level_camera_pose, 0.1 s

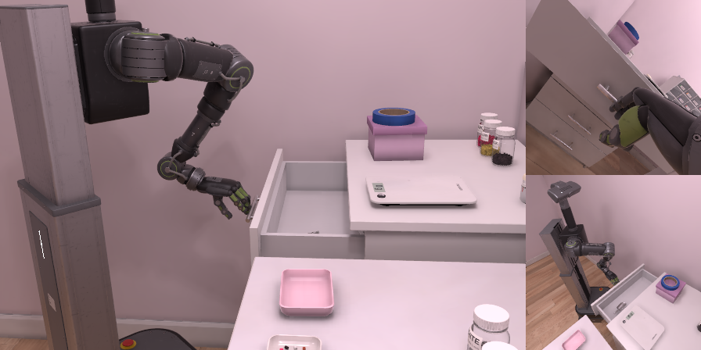R -86 576 1405, 36 93 -4, 92 -37 -11, 38, tips 16 21 113, 25 78 114, 6 73 114, -12 79 111, -28 79 98. Camera 605, -1 32 95, 100 3 0
R478644601536593496592463489038t500500500i500500500m500500500r500500500l500500500

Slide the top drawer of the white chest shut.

R493644599540591495591459489045m500515501r501502500l500499500
